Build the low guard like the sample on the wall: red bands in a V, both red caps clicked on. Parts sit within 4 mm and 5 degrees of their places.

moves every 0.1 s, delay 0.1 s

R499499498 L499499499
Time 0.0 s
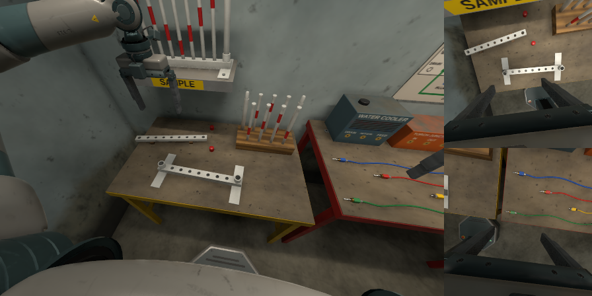C550 R646590297500600500599500486128e664529214 L445581362500600500599500485128e372526320

R499497498 L499497499
R499491498e500490501 L499492499e501493501
R499483499e500481501 L499483499e501484501
R500473499e499472502 L499474499e501475501
R499466499e499466502 L499467499e502471501
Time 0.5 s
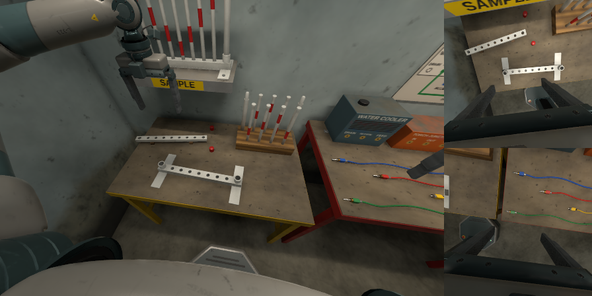C550 R646590297500600500599500486128e664528214 L445580362500600500599500485128e372524320

R499464498e499465501 L499465499e502470501
R499466498e499466501 L499467499e501470501
R499469498e499467501 L499469499e501470501
R500471499e500468501 L499471499e501472501
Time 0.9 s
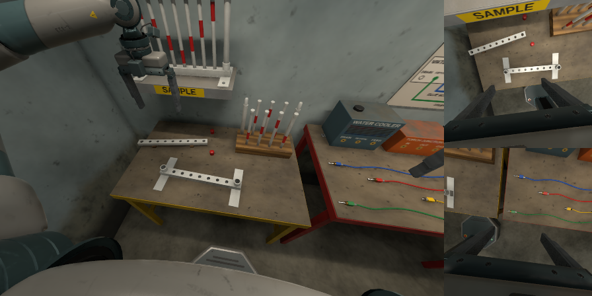C550 R646588297500600500599500486128e664528214 L445579362500600500599500485128e372525320

R499470499e499468501 L499470499e501471501
R499471499e500470502 L499471499e501473501
R499472498e500470501 L499472499e501473501
R499475498e500472501 L499475499e501474501
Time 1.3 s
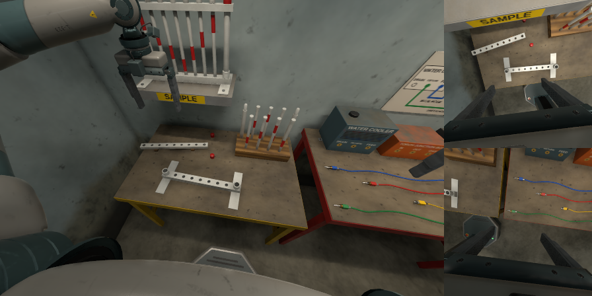C550 R646588297500600500599500486128e664528214 L445579362500600500599500485128e372525320

R499480498e501477501 L499480499e500477501
hold
hold
hold
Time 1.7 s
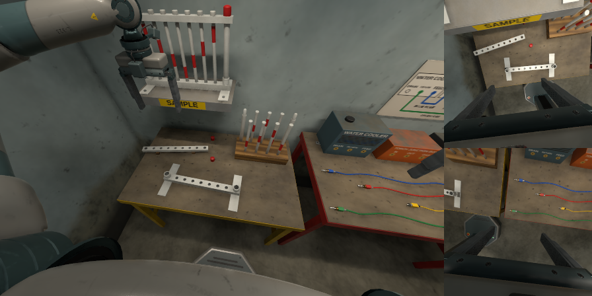C550 R646589297500600500599500486128e664529214 L445580362500600500599500485128e372525320

hold
hold
L499499498 B502494495
B505481483
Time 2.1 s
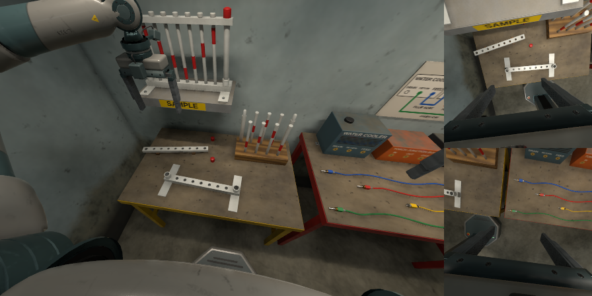C550 R646590297500600500599500486128e665529214 L445581362500600500599500485128e373526320

B508465470
B510454461
B511451459
B510457463
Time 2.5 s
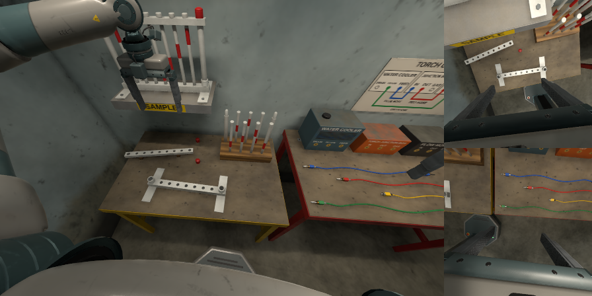C550 R647590297500600500599500485128e663530216 L446581362500600500599500485128e370526318

B507470473
B503486487
hold
hold
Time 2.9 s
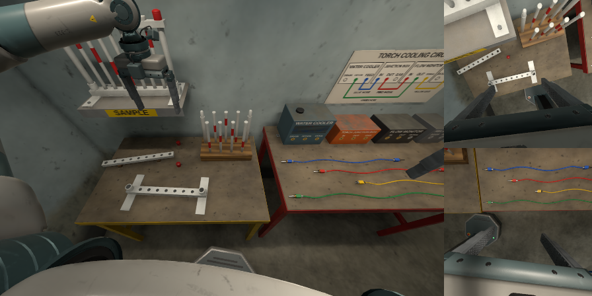C550 R644590297499600500599501486128e662529214 L443581361499600500599501485128e369526319

hold
hold
hold
hold
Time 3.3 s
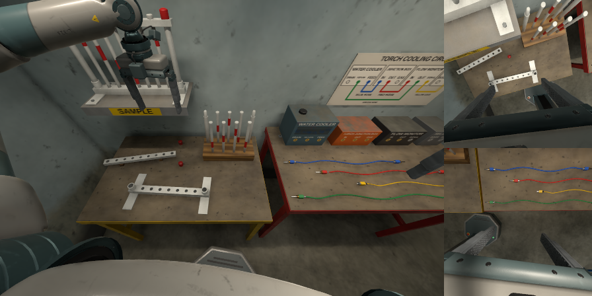C550 R646590297500600500599500486128e664529214 L445581362500600500599500485128e372526320

hold
hold
hold
hold
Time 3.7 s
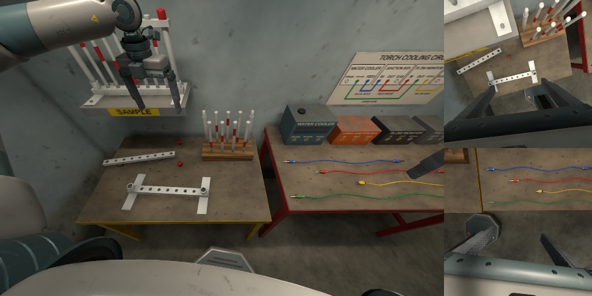C550 R646590297500600500599500486128e665529214 L445581362500600500599500485128e372526320

R501500499
hold
hold
L502501504500498500495
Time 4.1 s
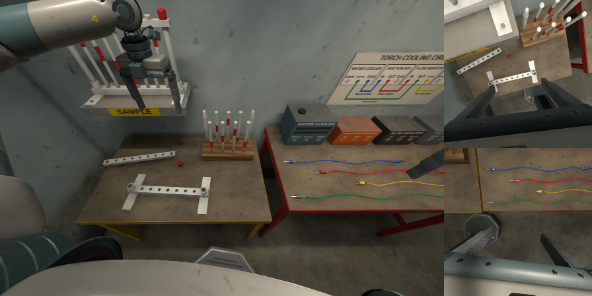C550 R646590297500600500599500486128e664529214 L445581362500600500599500485128e372526320

L505503511501496500480
L512508525502492500500
L520512538503489500479
L527516550504485500500
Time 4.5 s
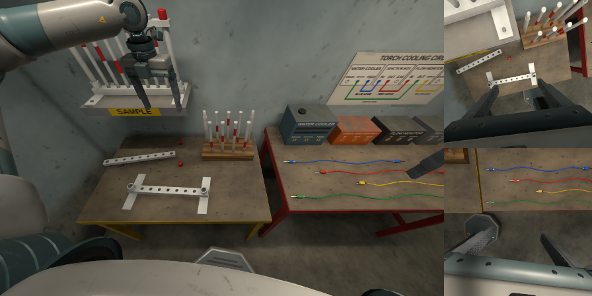C550 R646590297500600500599500486128e665529214 L448582366500600501599500490093e374526322

L532518558505483500480e543503531
L534521563506481500500e548503532
L535522565508480500480
L534524565508479501500
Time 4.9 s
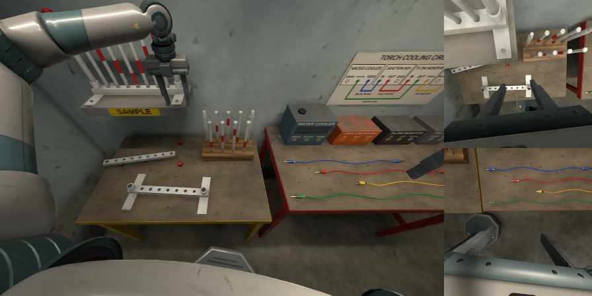C550 R646590297500600500599500486128e664529214 L457588384499600504600501508052e386527331

L533525565509480501500
L531528565510480502500
L527532564510480502500
L523539562510481503500
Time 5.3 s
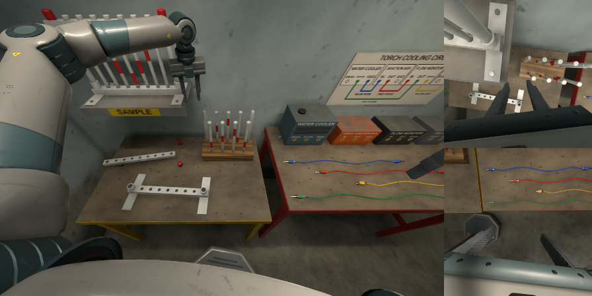C550 R646590297500600500599500486128e664530214 L468597404495599512595501530047e403530340

L518544558509482503497
L513549548508485503497
L508550537507488503500
L504542523
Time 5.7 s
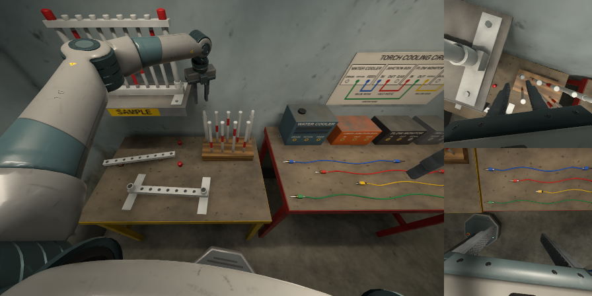C550 R646590297500600500599500486128e664530213 L474610422489598518588501547044e421538346

L501531512504496501500
L499518504
hold
hold
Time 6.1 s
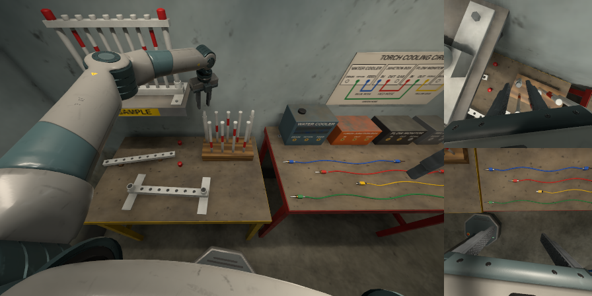C550 R646590297500600500599500486128e664530213 L475621426487597521586501552044e427544348

hold
hold
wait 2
L497498498
hold
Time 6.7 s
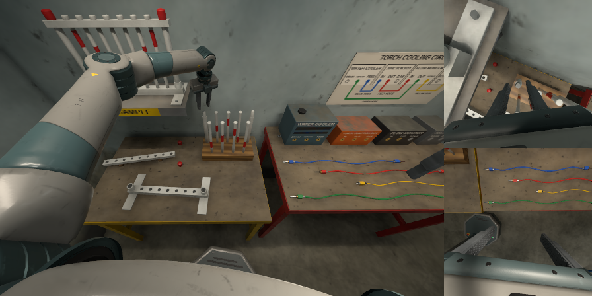C550 R646590297500600500599500486128e664530213 L475621426487597521586500552044e427545348

hold
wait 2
L498503499
L498509500
L498520500
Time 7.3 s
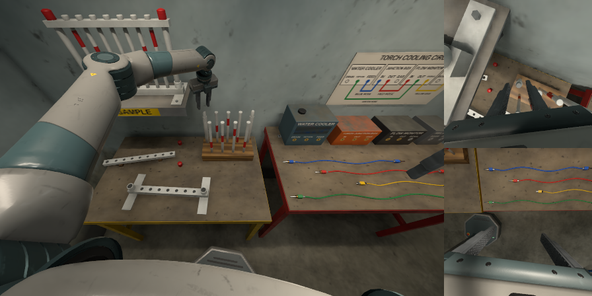C550 R646590297500600500599500486128e664530213 L474621426487597521586500552044e427545348

L498530500500500500496
L498540499
L499546499
L499546499
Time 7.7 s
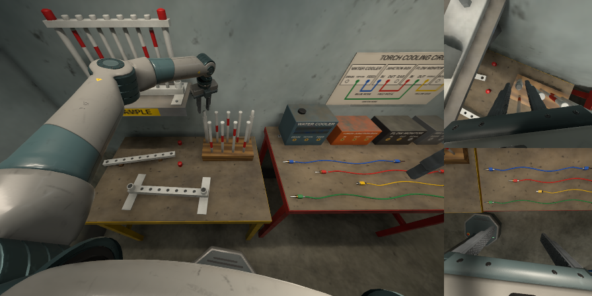C550 R646590297500600500599500486128e664530214 L474629426487597521586500552040e427549348

L499543499500500500497
L499534498
L499524499
L498513499
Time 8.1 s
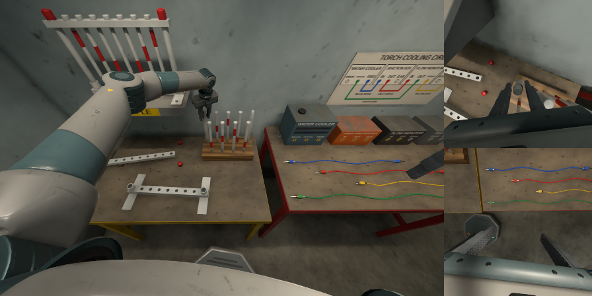C550 R646590297500600500599500486128e664530213 L474643426487597521586501552037e430557348

hold
hold
L499500498501500499463
hold
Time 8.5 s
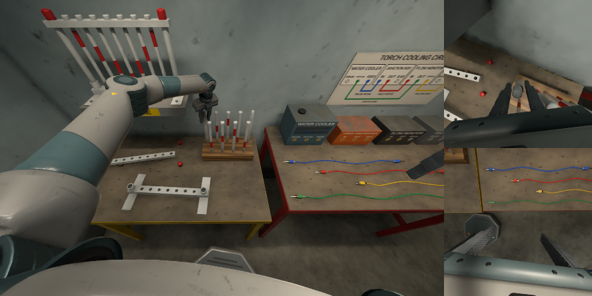C550 R646590297500600500599500486128e664530213 L474646427487597521586501552037e430559348

hold
L498500499500500500500
hold
hold
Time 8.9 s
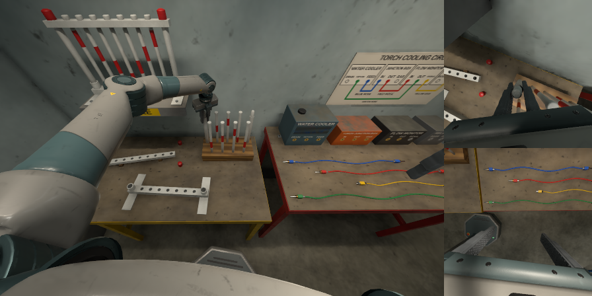C550 R646590297500600500599500486128e664530214 L474646426487597521586500552024e429559348

hold
hold
L499494499
L499486499
L499471499e500482500
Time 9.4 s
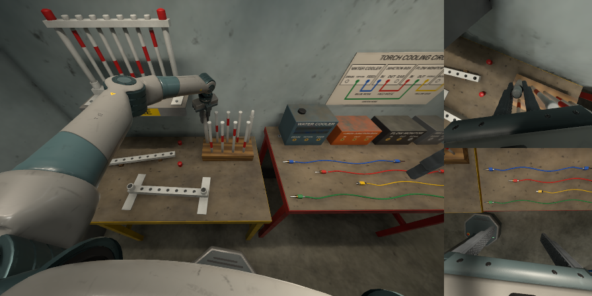C550 R646590297500600500599500486128e664530213 L474646426487597521586500552024e429559348

L499456498
L499451496
L499452491500501500500
L498459479500502500500
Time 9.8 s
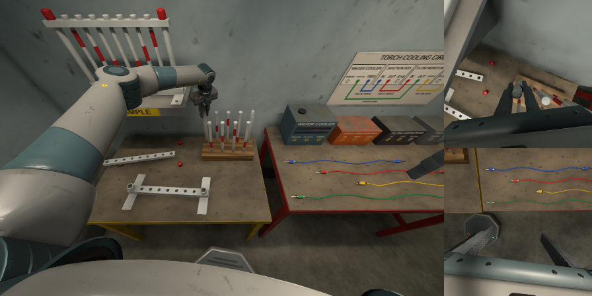C550 R646590297500600500599500486128e664530213 L474634426487597521586500552024e428553348

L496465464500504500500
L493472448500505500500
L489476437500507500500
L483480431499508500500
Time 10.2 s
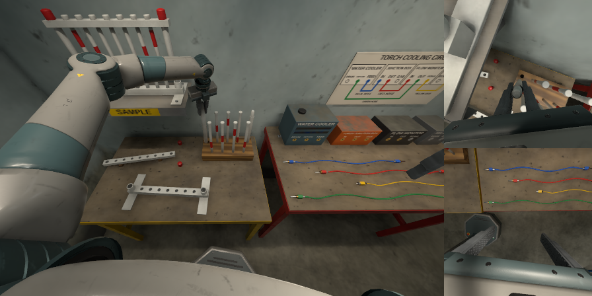C550 R646590297500600500599500486128e664530213 L473624415488597522588500548024e419545346

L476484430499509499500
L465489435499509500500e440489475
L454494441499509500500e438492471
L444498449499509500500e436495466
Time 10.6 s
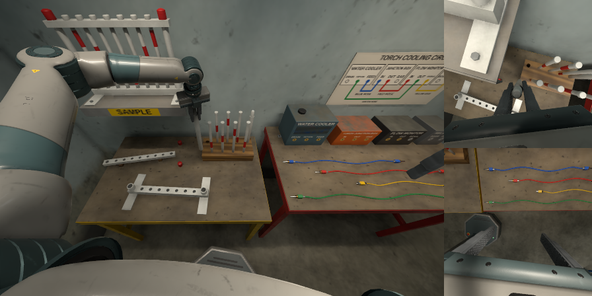C550 R646590297500600500599500486128e664530213 L466620395490597524592500540024e400539341

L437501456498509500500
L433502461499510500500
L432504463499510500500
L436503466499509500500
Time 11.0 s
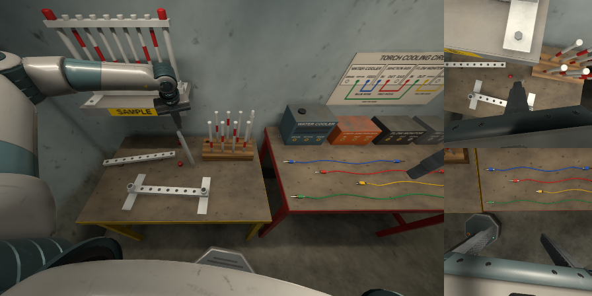C550 R646590297500600500599500486128e664530214 L447620382492597524595500530000e380538329

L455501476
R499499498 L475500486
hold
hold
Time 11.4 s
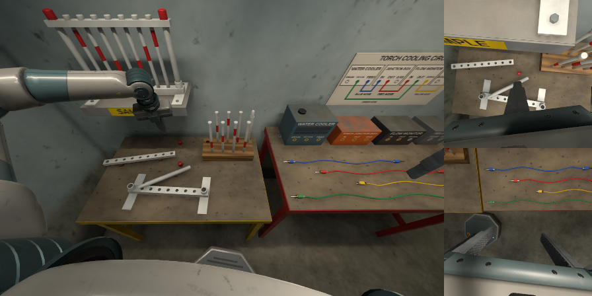C550 R646590297500600500599500486128e665529214 L434620375494597524597500524000e366541317

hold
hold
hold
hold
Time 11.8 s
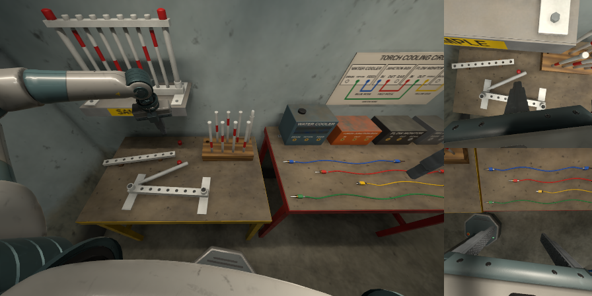C550 R646590297500600500599500486128e664529214 L433620375494597524597500524000e365541316

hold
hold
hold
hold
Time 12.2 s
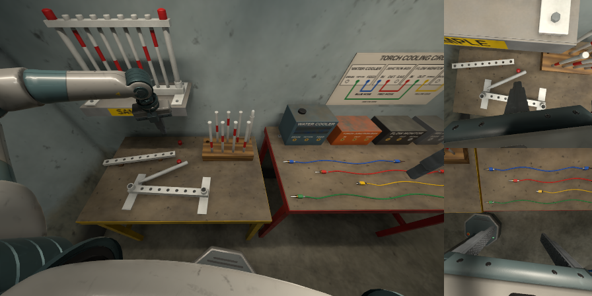C550 R646590297500600500599500486128e665529214 L433620375494597524597500524000e365541316

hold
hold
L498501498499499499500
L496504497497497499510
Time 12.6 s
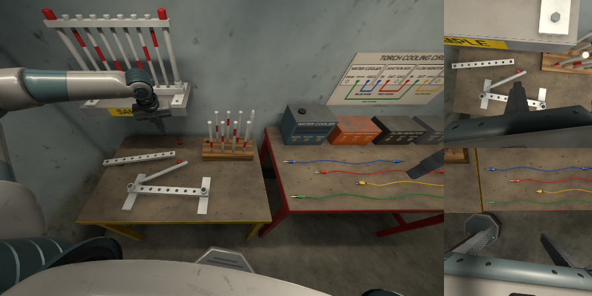C550 R646590297500600500599500486128e665529214 L433620375494597524597500524000e365541316

L492509496494493498508
L489513494490489497500
L485518492488485496500
L483521491486482494509
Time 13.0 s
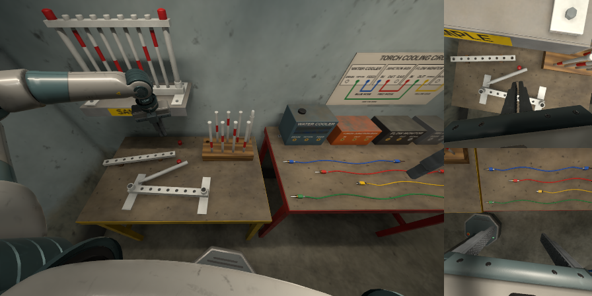C550 R646590297500600500599500486128e664529214 L431623374495598517595500531006e365542316

L482524489486481493500
L482524489486480492507
L482525488486480492500
L482524489487479491505
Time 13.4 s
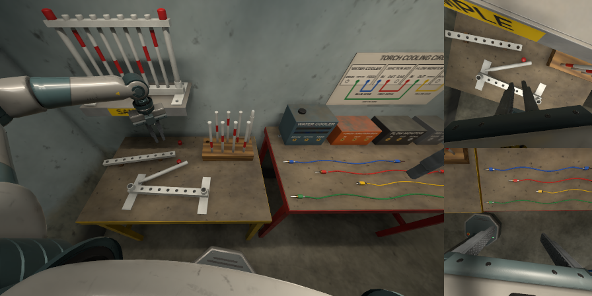C550 R646590297500600500599500486128e665530214 L426631371500600501587500550021e363545315

L483525489487479491500
L483524490488479490506
L484524490488479489500
L484523491489479488505
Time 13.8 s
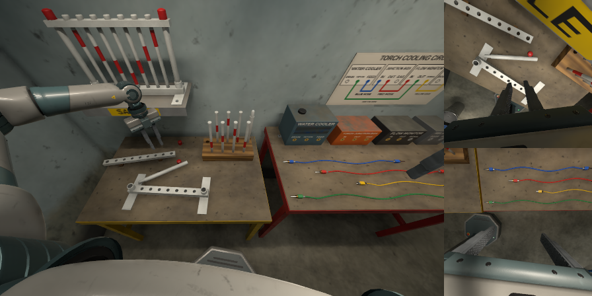C550 R646590297500600500599500486128e665530214 L421639368511599488573500568032e361550313

L483523491490479488500
L483523492491480488505e490513487
L483523492492479487500
L484523493493479487506
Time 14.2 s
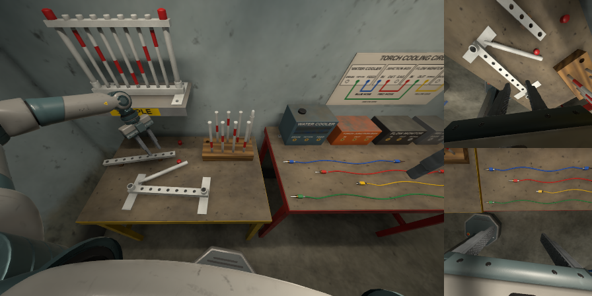C550 R646590297500600500599500486128e665530214 L416646365528594481556500583042e357555308

L484523493494479486500
L483523494494479486505
L483523494495479486500
L482523494496478486500
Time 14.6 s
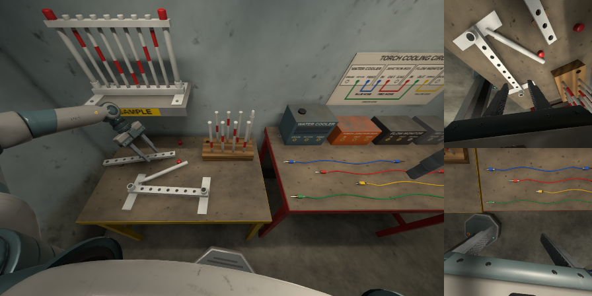C550 R646590297500600500599500486128e665530214 L411654364545587482536500593053e354560303

L482523495497478486500
L480523495498478486500
L479524496499478486500
L479524497500478487503
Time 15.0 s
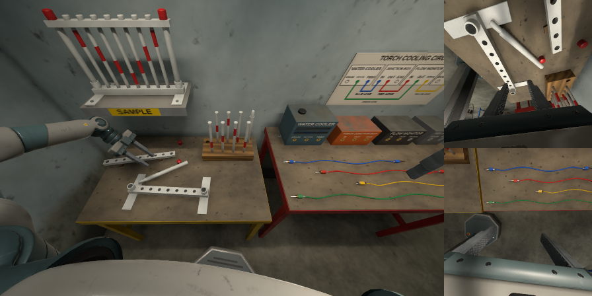C550 R646590297500600500599500486128e665530214 L406661362561579491513500599053e350565296

L479525497500477487500
L478526497501477488500
L477528497502476489500
L477529496502476490500
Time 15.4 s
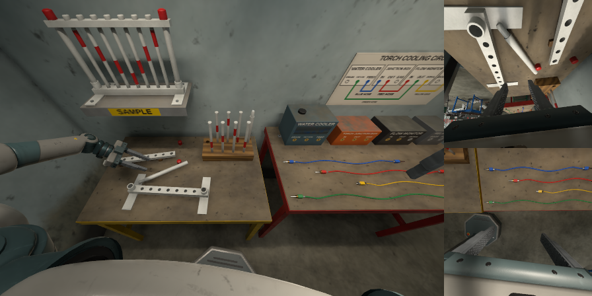C550 R646590297500600500599500486128e665529214 L399669362572569507489500599056e347570290

L476533496503475491500
L477537496503475492500
L478543496503478494500e503526492
L482546497502482496500
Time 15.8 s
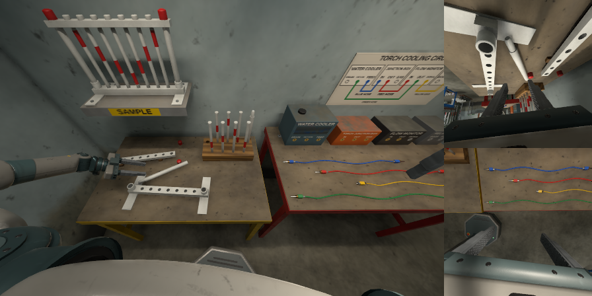C550 R646590297500600500599500486128e665529214 L392682361574560531461500592056e346578283

L488541498502488497500
L494532498501493499500
L498519499
hold
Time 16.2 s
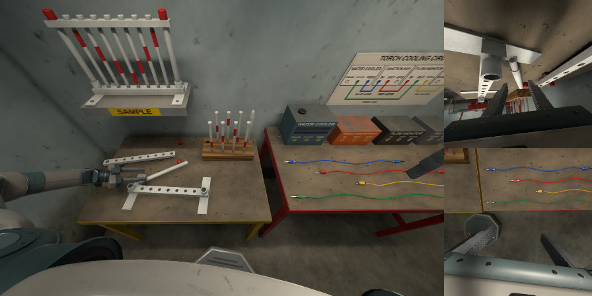C550 R646590297500600500599500486128e665529214 L389692360572558539452500588056e348585283

L500503499
hold
hold
hold
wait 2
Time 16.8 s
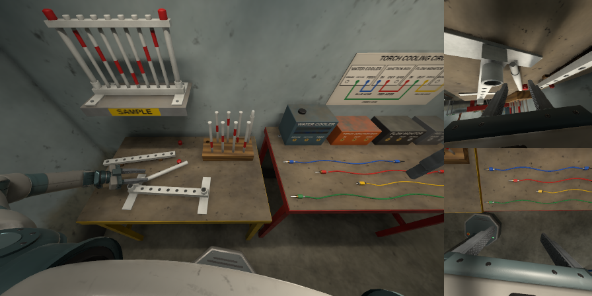C550 R646590297500600500599500486128e665529214 L389694360571558539451500587056e349586284

L501499499
L502499499
hold
hold
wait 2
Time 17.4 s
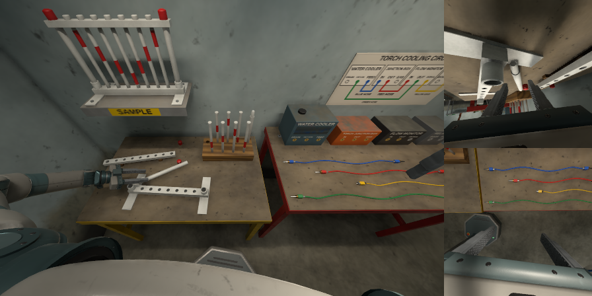C550 R646590297500600500599500486128e665529214 L389694360571558539451500587056e349586284

L501502500
L503507500500500500495
L504512501
L505516502500499500491
L505518503
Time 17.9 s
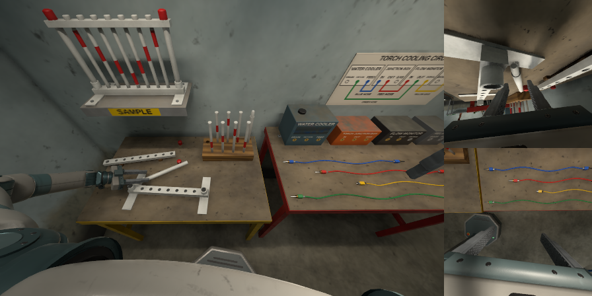C550 R646590297500600500599500486128e665529214 L390697361571558539452500588045e350588284

L506518502500499500496
L505516502
L504513501
L502508501
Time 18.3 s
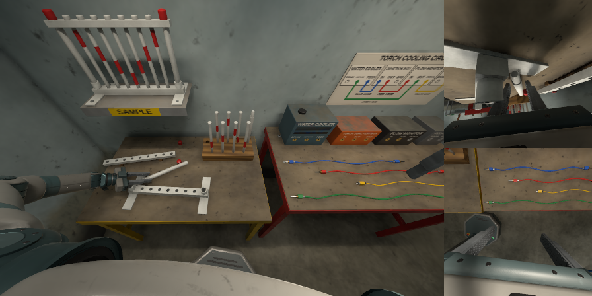C550 R646590297500600500599500486128e665529214 L392702362571558540451501587041e353593286

hold
L500505499501500499460
hold
hold
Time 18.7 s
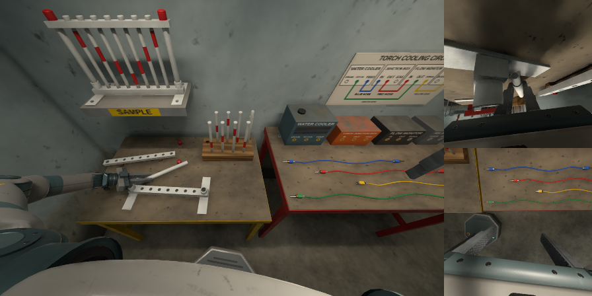C550 R646590297500600500599500486128e664529215 L392703362570559539451501587024e353594287

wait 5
L498499499500501502500
L497494499499501505500
L496483499496500510500
L497471498492500514500
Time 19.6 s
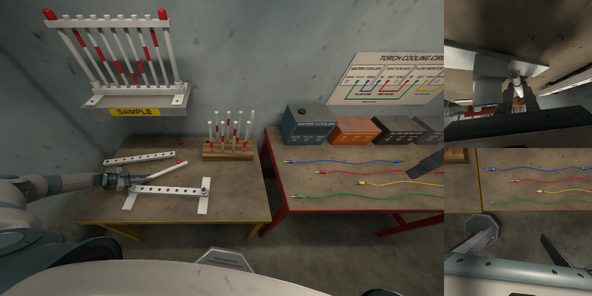C550 R646590297500600500599500486128e665529214 L392702362570560539451500587024e353594287

L498462498490500517500
L500459498490500517500
L500459499491500516500e487452498
L500459500492500514500e490460497
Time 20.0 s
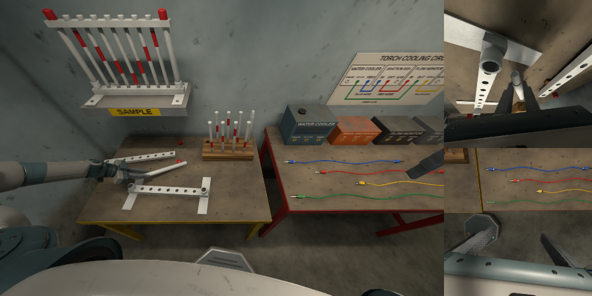C550 R646590297500600500599500486128e665529214 L391693362556577531451501587024e347577287

L500461500493500513500e493467498
L500461500492500514500e495470499
L501460500491500516500
L501458500490500518500
